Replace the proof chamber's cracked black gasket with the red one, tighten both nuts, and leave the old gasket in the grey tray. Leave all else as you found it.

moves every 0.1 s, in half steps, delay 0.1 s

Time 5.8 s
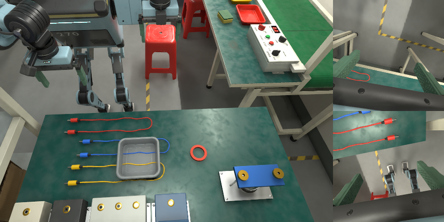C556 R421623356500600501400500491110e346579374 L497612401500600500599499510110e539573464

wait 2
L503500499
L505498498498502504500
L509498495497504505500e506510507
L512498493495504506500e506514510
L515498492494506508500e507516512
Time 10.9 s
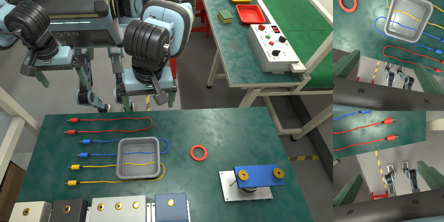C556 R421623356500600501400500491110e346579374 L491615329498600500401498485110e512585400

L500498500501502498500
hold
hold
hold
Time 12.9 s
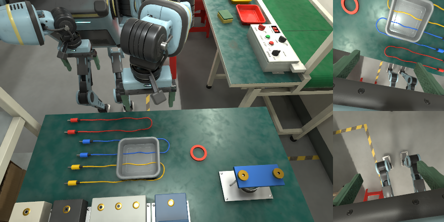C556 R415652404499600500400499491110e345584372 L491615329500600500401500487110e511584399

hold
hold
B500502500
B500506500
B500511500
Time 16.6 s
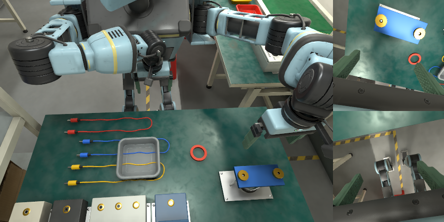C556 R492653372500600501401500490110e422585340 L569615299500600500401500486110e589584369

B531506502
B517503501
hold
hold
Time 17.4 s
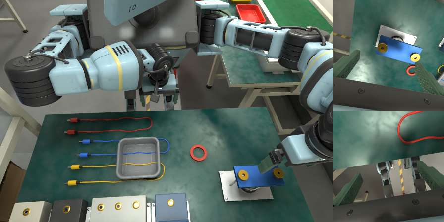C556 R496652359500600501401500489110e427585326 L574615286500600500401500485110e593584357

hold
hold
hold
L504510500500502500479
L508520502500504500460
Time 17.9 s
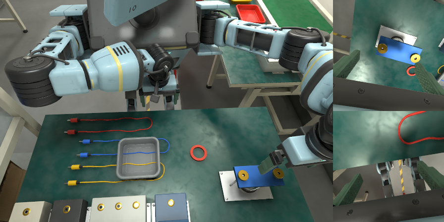C556 R497652359500600501401500489110e427585326 L574615286500600500401500485110e593584356

L510524502500506500460
L510522502500506500460
L508520502500504500465
L508520502500504500473
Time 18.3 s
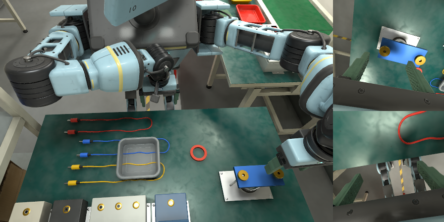C556 R497652359500600501401500489110e427585326 L576619286500600500401500489067e595587357

L510526502499506502500
L510534502
L506536501500504500500
L503530499
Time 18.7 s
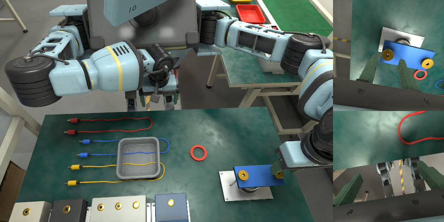C556 R497652359500600501401500489110e427585326 L578625287500600500400500493040e598590359

L498526499500502500500
L498524499500502500500
L500514500
hold
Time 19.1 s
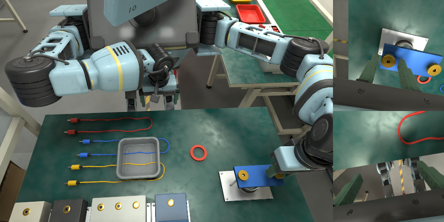C556 R497652359500600501401500489110e427585326 L578631287500600500400500495040e600593359

hold
hold
L500500500500500500460
hold
hold
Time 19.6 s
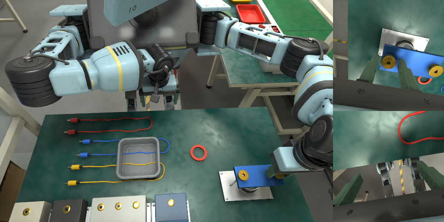C556 R497652359500600501401500489110e427585326 L578632287500600500400500495033e600593359

hold
L500500500500476500500e499490502
L500500500500430500500
L500500500502398501500
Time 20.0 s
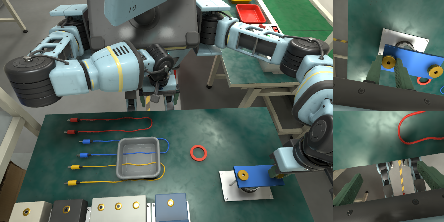C556 R497652359500600501401500489110e427585326 L578632287500600500401500489026e600593359

L500500500502390501500
L500500500500390500500e501494503
L500500500500388500500
L502500501502388501500e499492502
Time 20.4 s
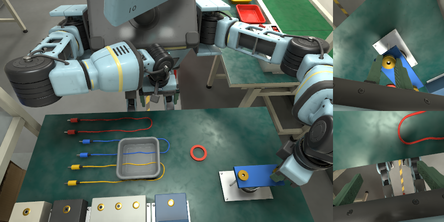C556 R496652359500600501401500489110e427585326 L578632287500600500438500422024e600592359

L502500501502388501500
L502500501502388501500
L502500501502388501500e499494502
L501500503502388501500
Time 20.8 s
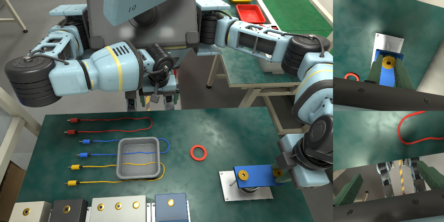C556 R496652359500600501401500489110e427585326 L578632287500600500516500401024e600591359

L501500503502388501500e499492502
L501500503502390501500
L501500503502390501500e499494502
L500500504504390502500
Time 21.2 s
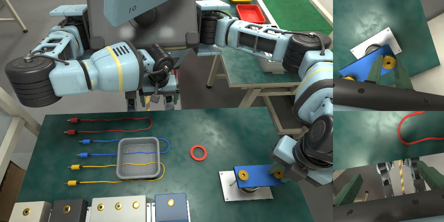C556 R496652359500600501401500489110e427585326 L578632286500600499584499446024e599590360

L500500504504388502500e497492501
L500500504503390504500
L500500504501390503500e499488502
L498500504502390501500
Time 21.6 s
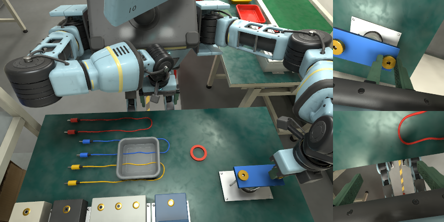C556 R496652359500600501401500489110e427585326 L578632286501600500597500525024e599588360

L498500504502390501500
L498500504501390503500
L498500504501390503500e500490504
L498500504502390501500
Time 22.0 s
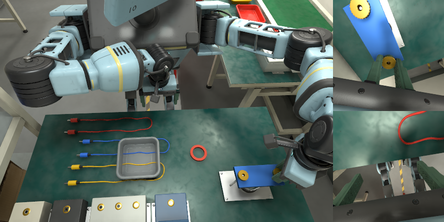C556 R497652359500600501401500489110e427585326 L578632287501600500546500589024e599587360

L496500503502390501500
L496500503501390503500e497490501
L496500503501390503500
L497500501502414501515
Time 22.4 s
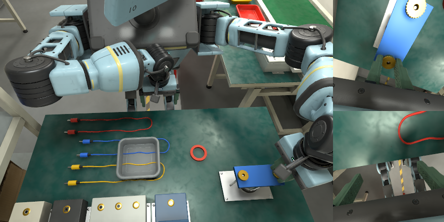C556 R497652359500600501401500489110e427585326 L578632287500600500466501594024e598584361

L497500501502458501500
hold
hold
L500500500500526500500
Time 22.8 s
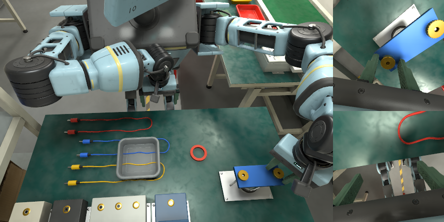C556 R496652359500600501401500489110e427585326 L578632287500600500433500574039e598584361

L500500500500574500500e502504501
L500500500500608500500
L500500500499620502500e503506499
L502502501499620502500
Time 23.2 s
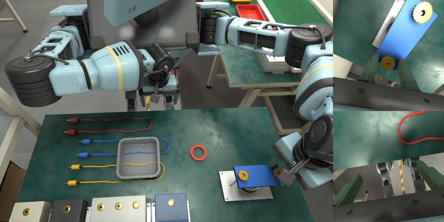C556 R497652359500600501401500489110e427585326 L578631287500600500474500596039e598585361

L500500500498620499500
L500500500498620499500e501506498
L498500499500620500500
L500498500500620500500
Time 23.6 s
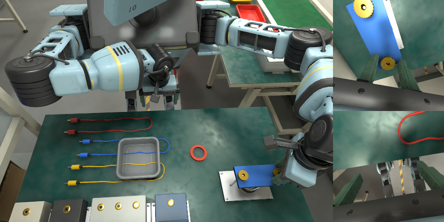C556 R497652359500600501401500489110e427585326 L578632287500600500559500581039e599587360

L500500500500620500500e499504497
L500500500498620499500
L498500499498618499500
L500500500500620500500e501510498
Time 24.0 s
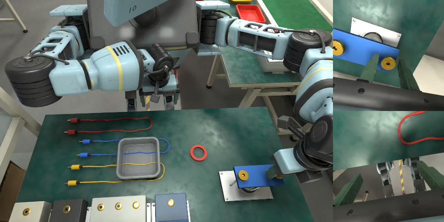C556 R497652359500600501401500489110e427585326 L578631287500600500600500504039e599588360

L502500501500620500500
L500500500498618499500e502502501
L500500500498614499500
L500500500500614500500
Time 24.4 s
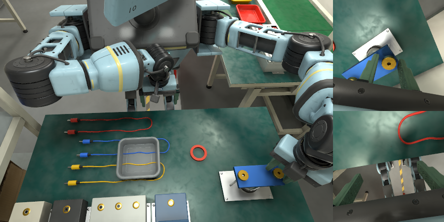C556 R497652359500600501401500489110e427585326 L578632287500600500566500425039e599590360

L500502500500614500500e499504497
L500500500498614499500
L500498500498614499500
L500500500500614500500e499504497
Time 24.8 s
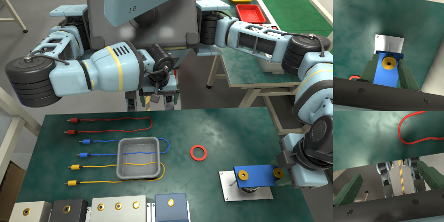C556 R497652359500600501401500489110e427585326 L578632287500600500487500401039e600591359

L500500500500614500500
L500500500498614499500
L500502500498614499500e502502501
L500500500500606500500
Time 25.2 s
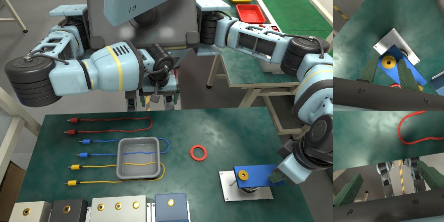C556 R496652359500600501401500489110e427585326 L578632287500600500416500445039e600593359

L500498500500566500500
hold
hold
hold
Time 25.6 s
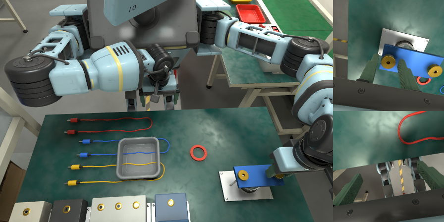C556 R497652359500600501401500489110e427585326 L578632287500600500400500493039e600593359

L500500500500500500461
hold
hold
hold
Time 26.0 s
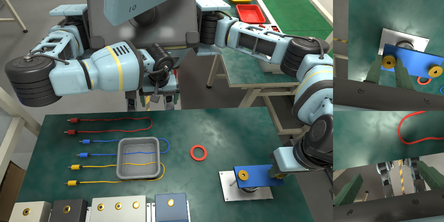C556 R497652359500600501401500489110e427585326 L578632287500600500400500493025e600593359

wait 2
L500500500500474500500
L500500500499428502500e502496501
L500500500501398503500
L500500500502388501500e499496502
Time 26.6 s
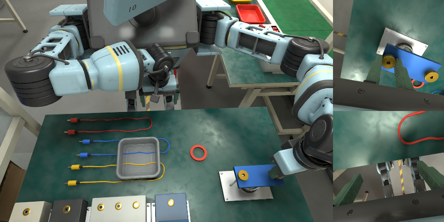C556 R497652359500600501401500489110e427584326 L578632287500600500405500469025e600592359

L500500500502386501500
L500500500500388500500e499490502
L502500501502386501500
L502500501502384501500
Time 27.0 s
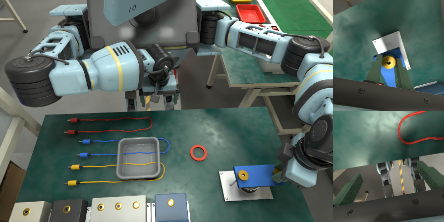C556 R497652359500600501401500489110e427585326 L578631287500600500459500409025e600591359

L502500501502386501500e501496503
L501500503502386501500
L501500503502386501500e499490502
L501500503504384502500
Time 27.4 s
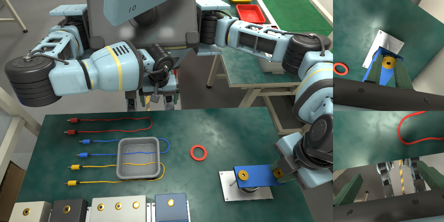C556 R496652359500600501401500489110e427584326 L578631287500600499543499410024e600590360

L501500503504382502500
L501500503504380502500e497492501
L500500504504380502500
L500500504504380502500
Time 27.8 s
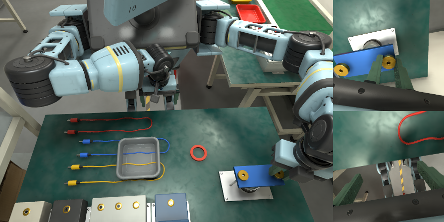C556 R496652359500600501401500489110e427585326 L578631286500600499597499476024e599589360

L500500504504380502500e497492501
L498500504502380501500
L498500504502382501500e498490504
L498500504501382503500
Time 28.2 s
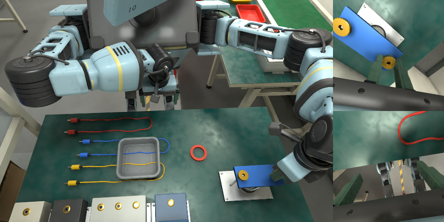C556 R496652359500600501401500489110e427585326 L578631286501600499579500561024e599587360

L498500504501380503500
L498500504501380503500e498492499
L498500504502380501500
L496500503502380501500e496488503
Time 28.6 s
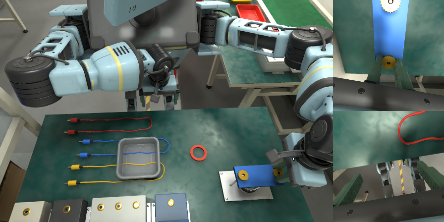C556 R497652359500600501401500489110e427585326 L578631287500600499502501600024e599585361

L497500501502388501515
L497500501501430503500
L499500502501476503500
hold
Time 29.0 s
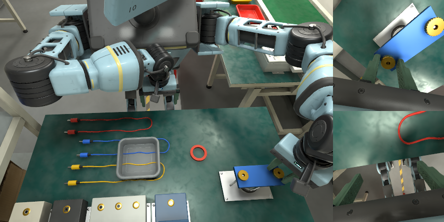C556 R496652359500600501401500489110e427585326 L578631287500600500434500575039e598584361

L500500500500508500500
L498500499500550500500e498500499
L500500500500596500500
L500500500498616499500
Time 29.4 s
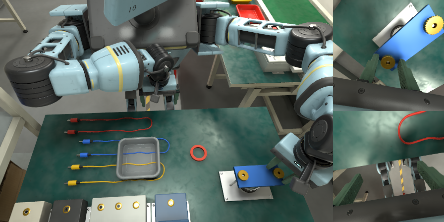C556 R497652359500600501401500489110e427585326 L578631287500600500445500583039e598584361

L500500500498618499500e503508499
L500500500500620500500
L500498500500620500500e500504500
L500502500498620499500
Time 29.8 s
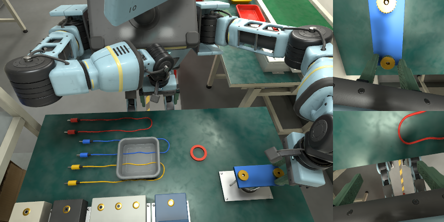C556 R497652359500600501401500489110e427585326 L578631287500600500529500596039e599586360

L500500500498618499500
L500500500500620500500e499504497
L500500500500620500500
L498500499498620499500
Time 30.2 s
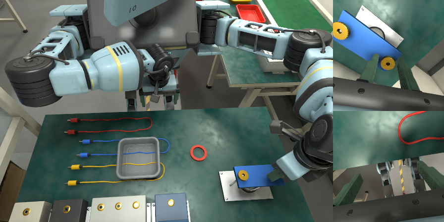C556 R497652359500600501401500489110e427585326 L578631287500600500593500537039e599588360

L500502500498620499500e502510496
L502500501500620500500
L500498500500620500500e500504500
L500500500498618499500
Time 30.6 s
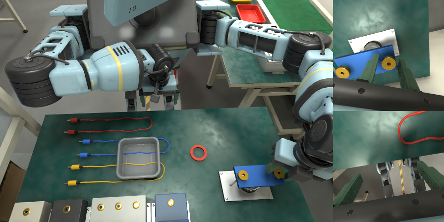C556 R497652359500600501401500489110e427585326 L578631287500600500587500450039e599590360

L500500500498616499500e502504501
L500502500500614500500
L501500498500614500500e498502499
L500500500498614499500
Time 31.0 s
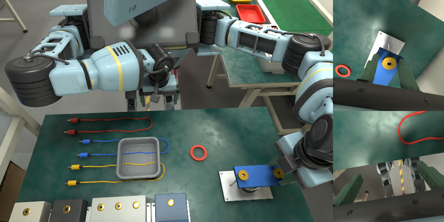C556 R497652359500600501401500489110e427585326 L578631287500600500518500402039e600591359

L500498500498614499500
L500500500500612500500e500504500
L500502500500614500500
L500500500498614499500
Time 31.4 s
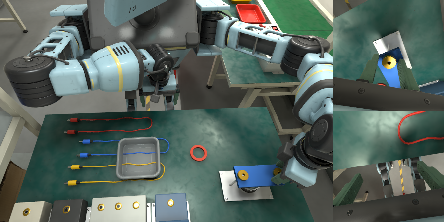C556 R497652359500600501401500489110e427585326 L578631287500600500438500421039e599592359

L500500500497614501500e502500501
L500500500499588502500
L500500500500544500500
hold
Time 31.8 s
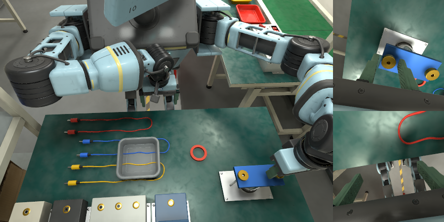C556 R497652359500600501401500489110e427585326 L578631287499600500401499488039e600592359

hold
L500500500500498500461
hold
L500500500500500500500
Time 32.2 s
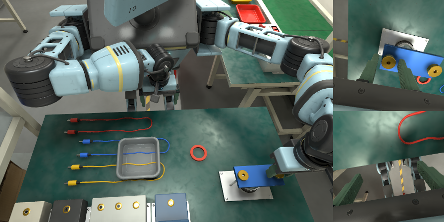C556 R497652359500600501401500489110e427585326 L578631287500600500400500493035e600592359

hold
L500500500500492500500
L500500500500452500500
L500500500500410500500
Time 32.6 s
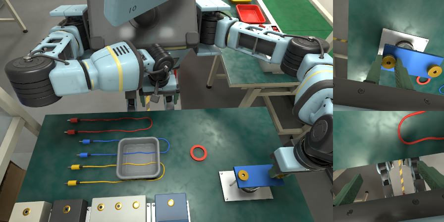C556 R497652359500600501401500489110e427585326 L578631287500600500400500491025e600592359

L500500500500390500500e501494503
L500500500502386501500
L500500500502386501500
L502500501502386501500e499492502
